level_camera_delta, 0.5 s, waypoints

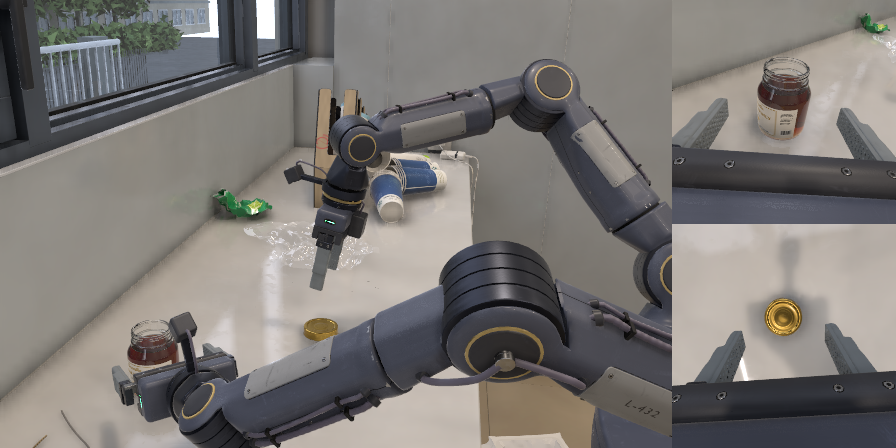R -14 420 982, -20 98 3, 25 2 97, 80. L -221 457 755, -49 21 85, 87 0 50, 110. Camera 1331, 0 32 95, 100 -1 0

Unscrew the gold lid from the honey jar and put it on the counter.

R519432512504500524530 L521461463500500500500
